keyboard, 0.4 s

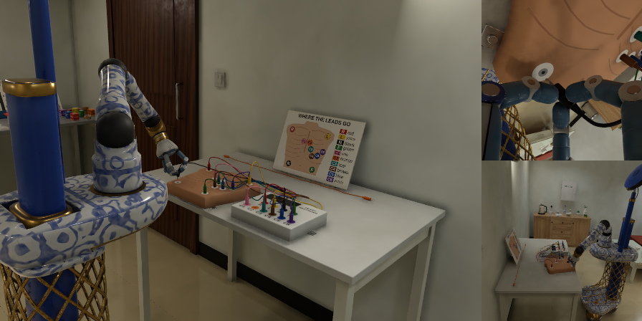R -240 531 1621, 48 81 -35, 64 -59 -49, 11, tips 0 -12 132, 12 6 132, -12 6 132. Base. Camera 614, 1 28 96, 100 -3 0

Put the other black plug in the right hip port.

> d1 f11 s1 x11
